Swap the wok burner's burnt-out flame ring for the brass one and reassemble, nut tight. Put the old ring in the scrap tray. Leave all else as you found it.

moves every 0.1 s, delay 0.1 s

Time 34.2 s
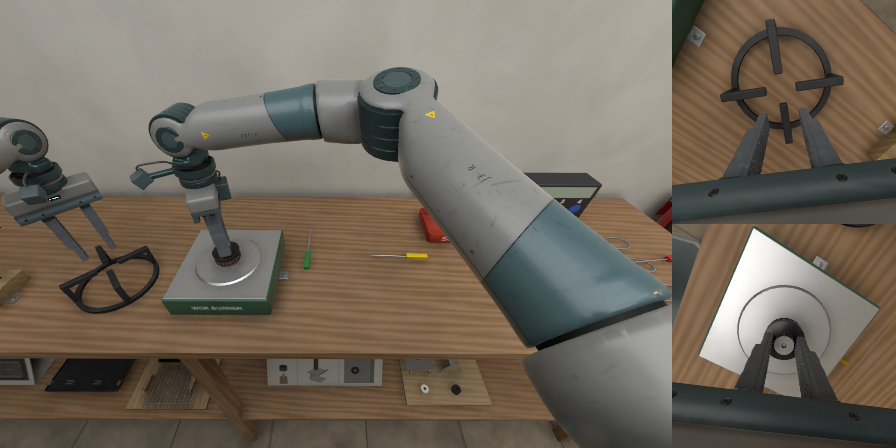C541 R438611359500600500484500599032e522531345 L364616361500600500428500430042e352551276 E485540

R501498500501574500500
R501499499501574500500
R501499499500574500500
R501499499500574500500e494487493
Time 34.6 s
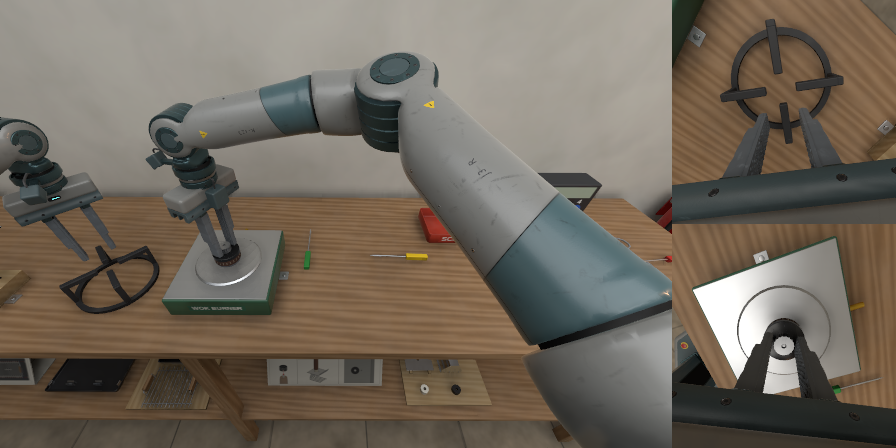C541 R438611359500600500563500578032e521527343 L364616361500600500428500430042e352551276 E485540

R502499499500574500500
R501498499501573500500
R501498499501573500500
R502499500500573500500
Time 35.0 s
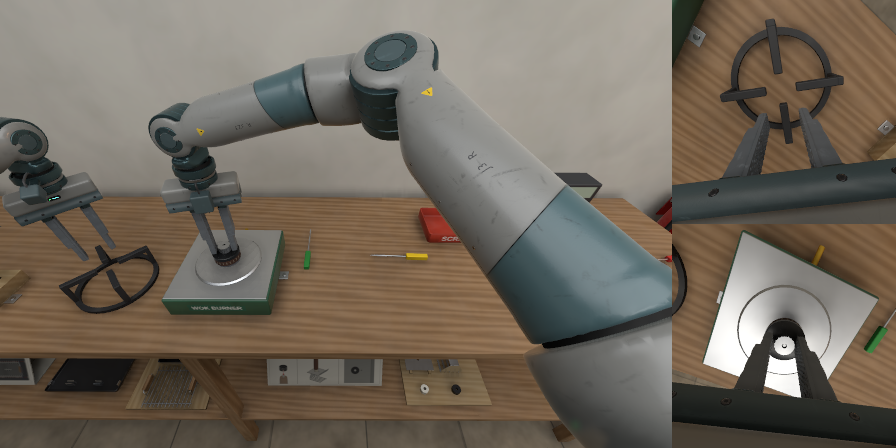C541 R438611358500600500600500506032e519521341 L364616361500600500428500430042e352551276 E485540

R502499500500574500500
R502499500500573500500
R501498499500545500500
R501499499500500500488
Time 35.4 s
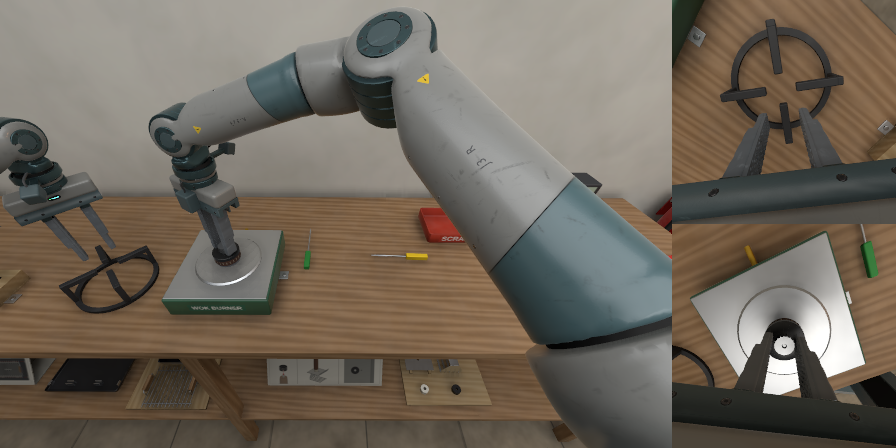C541 R438611359500600500572500431032e517516338 L364616361500600500428500430042e352551276 E485540

R501499499500460500500
R501499500500438500500
R501499500500429500500
R501499500500427501495e504517508
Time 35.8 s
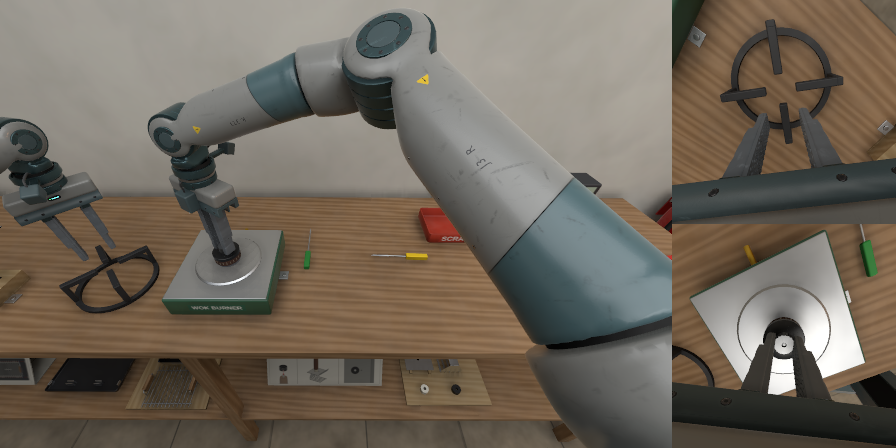C541 R438611359501600500593500463024e519520340 L364616361500600500428500430042e352551276 E485540

R501499500500426501500
R501499500500426501500
R501499500500426501500
R501499500500426501500
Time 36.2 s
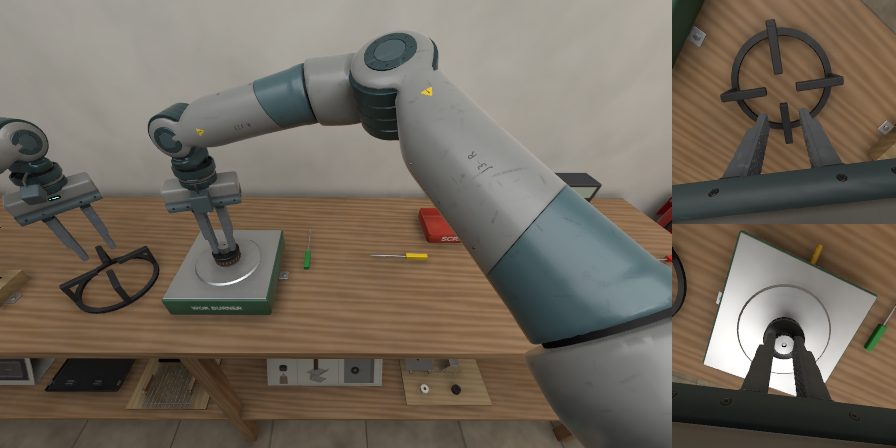C541 R438611359500600500590500544024e520525343 L364616361500600500428500430042e352551276 E485540

R501499500500426501500
R500499500500426500500
R500499500499426500500
R500499500499426500500
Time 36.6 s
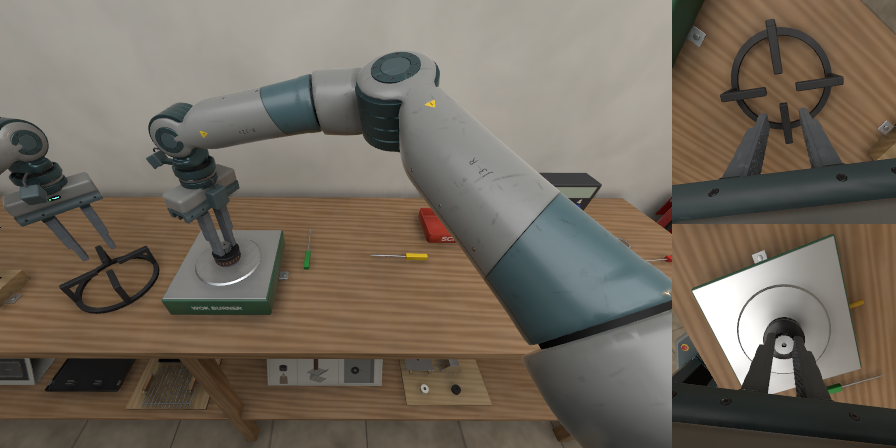C541 R438611359500600500528500596024e521530344 L364616361500600500428500430042e352551276 E485540

R500499499499426501500e500513503
R500499499500426501500
R500499499499426501500
R500499499499426501500
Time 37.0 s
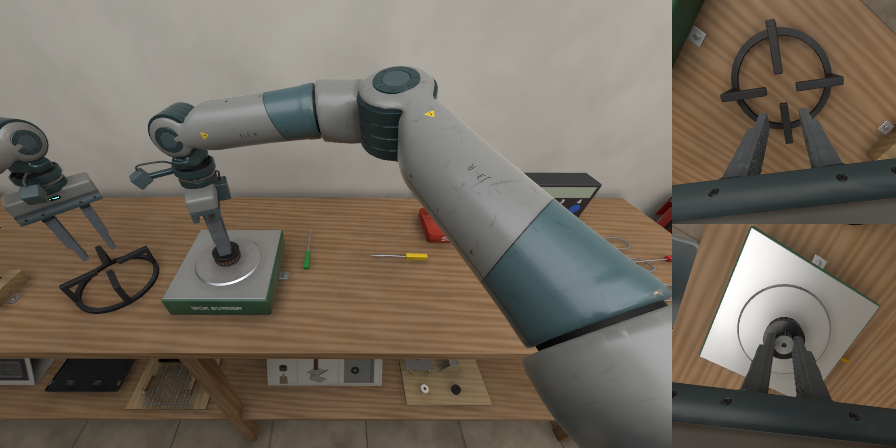C541 R438611359501600500447500585024e522533345 L364616361500600500428500430042e352551276 E485540

R500499499499426501500
R501499499499426500500
R501499499500426500500
R501499499500426500500
